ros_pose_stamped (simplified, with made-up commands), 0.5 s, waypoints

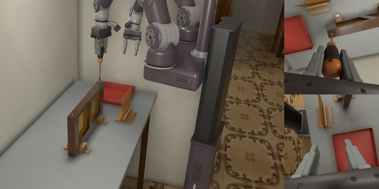R 390 -271 312, -8 42 -90, 98 19 0, 54. L 441 -33 376, 0 0 -100, 23 97 0, 33. Base. Camera -326 1354 928, 32 -84 -44, -92 -39 8
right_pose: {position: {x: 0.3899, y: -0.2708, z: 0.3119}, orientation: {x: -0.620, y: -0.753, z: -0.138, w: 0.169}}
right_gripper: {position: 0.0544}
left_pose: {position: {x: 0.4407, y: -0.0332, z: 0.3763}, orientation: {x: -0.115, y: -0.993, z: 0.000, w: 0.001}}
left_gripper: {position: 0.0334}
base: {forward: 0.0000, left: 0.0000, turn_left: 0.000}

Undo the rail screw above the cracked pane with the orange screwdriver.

right_pose: {position: {x: 0.3900, y: -0.2710, z: 0.3119}, orientation: {x: -0.620, y: -0.753, z: -0.138, w: 0.169}}
left_pose: {position: {x: 0.4402, y: -0.0309, z: 0.3764}, orientation: {x: -0.650, y: -0.760, z: 0.001, w: -0.002}}
left_gripper: {position: 0.0000}
base: {forward: -0.0003, left: 0.0002, turn_left: 0.000}
